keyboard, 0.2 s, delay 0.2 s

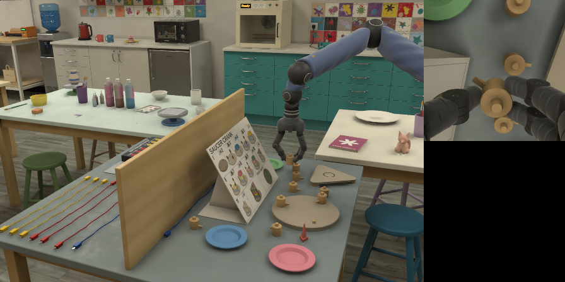R 311 670 1669, 0 100 0, 98 0 -22, 23, tips 0 -24 176, 15 20 178, -15 24 177. Base. Camera 786, -1 34 94, 100 2 0

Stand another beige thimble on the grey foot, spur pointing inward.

> d2 r1 s57 e5 x15
